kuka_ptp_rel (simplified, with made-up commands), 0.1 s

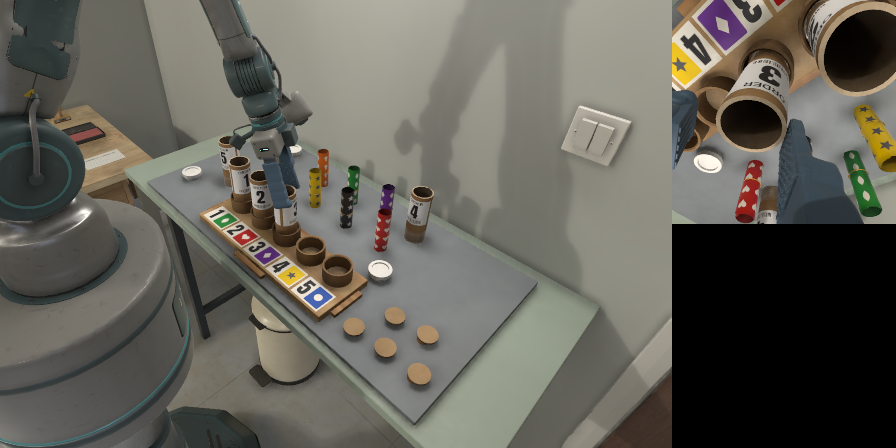R joints -25 27 133 -47 16 104, 442 137 158, 23 -11 -97, 55 84 3, 64. Torso joints 326. Base. Camera 191 -571 667, 35 69 -63, 90 -43 3

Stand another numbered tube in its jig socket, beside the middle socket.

PTP_REL {A1 1.23, A2 -1.65, A3 -1.44, A4 7.40, A5 2.07, A6 -9.70}
